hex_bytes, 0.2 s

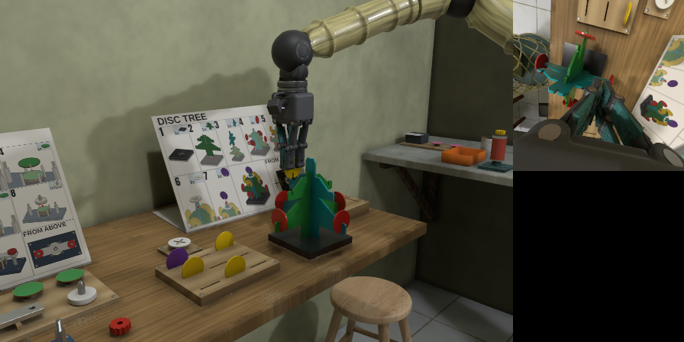R 75 228 951, 0 100 -1, -62 1 79, 2. Camera 411, 0 25 97, 100 2 0

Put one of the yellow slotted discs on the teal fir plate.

809800836800800800FFF
